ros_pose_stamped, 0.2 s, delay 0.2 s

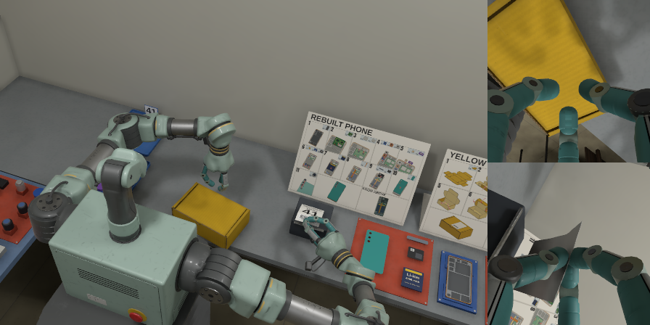R 469 -353 941, 64 77 -7, 10 0 99, 0, tips 0 -9 146, 6 4 145, -5 3 145. L 494 -38 961, 0 0 -100, 98 -21 0, 21, tips 0 19 147, 16 -9 147, -16 -9 146. Base. Camera -528 -425 2151, 68 20 -71, 34 -94 6
right_pose: {position: {x: 0.4692, y: -0.3525, z: 0.9405}, orientation: {x: 0.276, y: 0.676, z: 0.652, w: 0.206}}
right_gripper: {position: 0.0000}
right_thumb: {thumb_x: 0.0000, thumb_y: -0.0088, thumb_z: 0.1457}
right_index: {index_x: 0.0064, index_y: 0.0036, index_z: 0.1451}
right_middle: {middle_x: -0.0054, middle_y: 0.0034, middle_z: 0.1454}
left_pose: {position: {x: 0.4937, y: -0.0383, z: 0.9610}, orientation: {x: -0.779, y: -0.627, z: 0.000, w: 0.002}}
left_gripper: {position: 0.0211}
left_thumb: {thumb_x: 0.0000, thumb_y: 0.0190, thumb_z: 0.1465}
left_index: {index_x: 0.0160, index_y: -0.0091, index_z: 0.1466}
left_middle: {middle_x: -0.0157, middle_y: -0.0093, middle_z: 0.1462}
base: {forward: 0.0000, left: 0.0000, turn_left: 0.000}

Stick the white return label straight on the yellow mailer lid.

right_pose: {position: {x: 0.4514, y: -0.2506, z: 0.9540}, orientation: {x: 0.306, y: 0.667, z: 0.643, w: 0.219}}
right_thumb: {thumb_x: 0.0000, thumb_y: -0.0023, thumb_z: 0.1425}
right_index: {index_x: -0.0021, index_y: -0.0012, index_z: 0.1401}
right_middle: {middle_x: 0.0037, middle_y: -0.0027, middle_z: 0.1398}
left_pose: {position: {x: 0.4938, y: -0.0383, z: 0.9608}, orientation: {x: -0.779, y: -0.627, z: 0.000, w: 0.002}}
left_gripper: {position: 0.0214}
left_thumb: {thumb_x: 0.0000, thumb_y: 0.0193, thumb_z: 0.1469}
left_index: {index_x: 0.0162, index_y: -0.0097, index_z: 0.1467}
left_middle: {middle_x: -0.0160, middle_y: -0.0095, middle_z: 0.1464}
base: {forward: 0.0001, left: -0.0001, turn_left: 0.000}
